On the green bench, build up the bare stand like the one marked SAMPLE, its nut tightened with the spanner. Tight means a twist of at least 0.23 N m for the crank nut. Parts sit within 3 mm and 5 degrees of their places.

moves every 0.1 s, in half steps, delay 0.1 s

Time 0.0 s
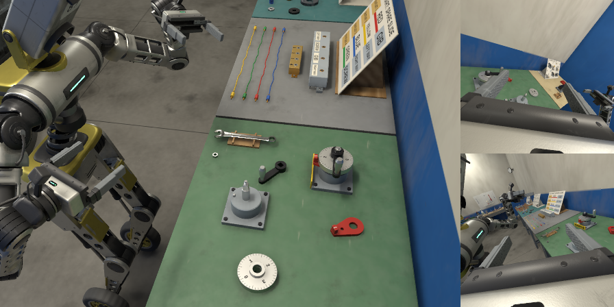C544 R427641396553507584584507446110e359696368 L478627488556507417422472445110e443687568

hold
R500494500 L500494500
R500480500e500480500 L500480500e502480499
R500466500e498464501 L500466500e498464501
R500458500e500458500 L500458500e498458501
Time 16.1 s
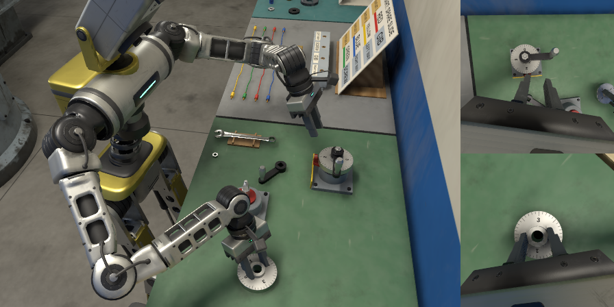C544 R507723372525593472426500433039e434679348 L552680450537591479451499413028e518662525

R500496500
R500478500
R500454500500498500500
R501424506502492499500
R500404513500482500500e519456481
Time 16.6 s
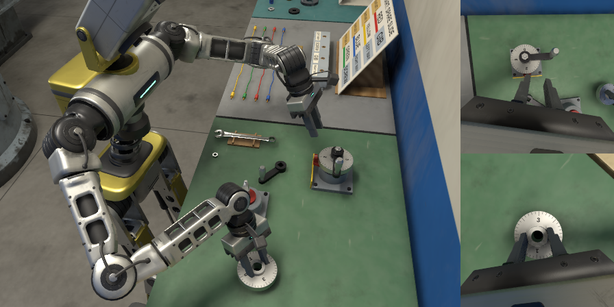C544 R507717372525593473427499432040e435676346 L552680450537591479451499413028e518662525

R500404527499464498500e518446477
R501420540500448500500e513452482
R501442545500440500500
R500460547499438498500
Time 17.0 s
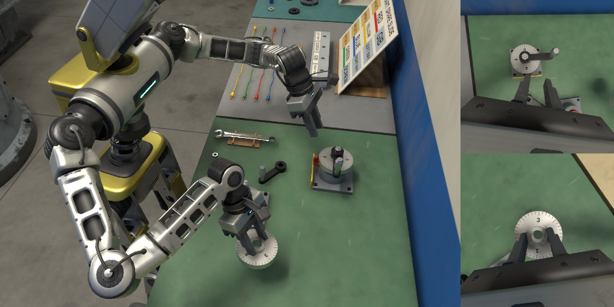C544 R508698379532593482451500413040e438666342 L552679450537591479451499413028e518662525

R498472548499438498500
R498478548500438500500
R498480548500438500500
R496480549502438499500
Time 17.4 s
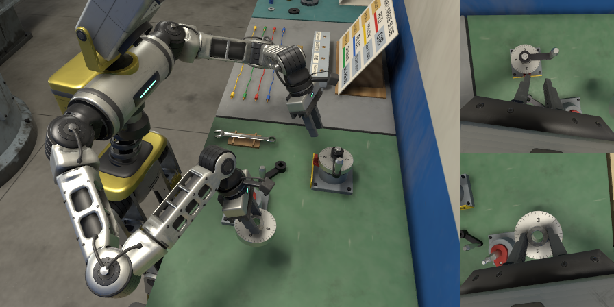C544 R507693390537593499497500400040e439663342 L552680450537591479451499413028e518662525

R494480548502438499500
R495478547500440500500
R495478547499440498500
R494480548499438498500
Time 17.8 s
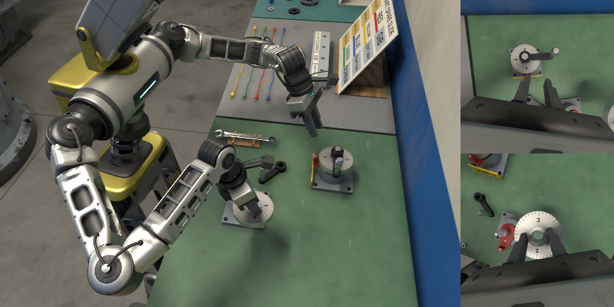C544 R506688400533593516543500410040e442662342 L552680450537591479451499413028e518662525

R493480547500438500500
R492480545500438500500
R492478545500438500500
R492478545502438499500
